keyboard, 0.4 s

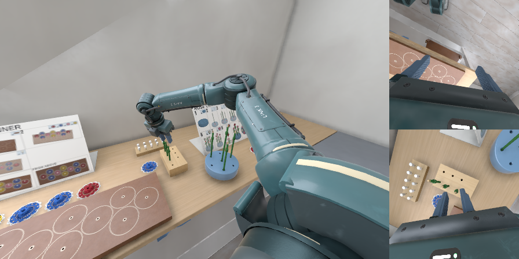R -131 341 504, 15 93 34, 90 1 -43, 28. L -453 288 -89, 0 100 0, -73 0 -68, 110. Base. Head -43 30. Camera 523, 0 50 87, 100 0 0

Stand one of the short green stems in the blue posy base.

R> d1 f20 s1
